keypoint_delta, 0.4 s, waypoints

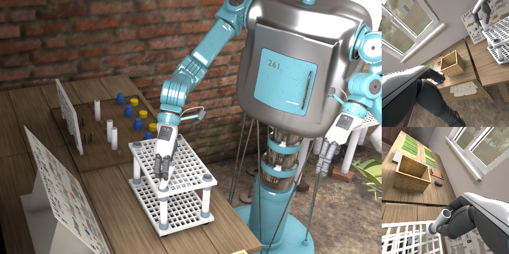R -13 804 1040, 2 100 0, -27 0 -96, 12, tips 15 32 124, 21 62 125, 4 56 124. L 430 728 1037, 0 100 0, 58 0 81, 96, tips 15 12 123, 21 -106 124, 4 -106 125. Base. Camera 1037, 4 53 85, 100 -7 0

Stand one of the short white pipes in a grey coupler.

R500510500496500489503500512t501502499i500497499m500500500 L500500500 B500500500
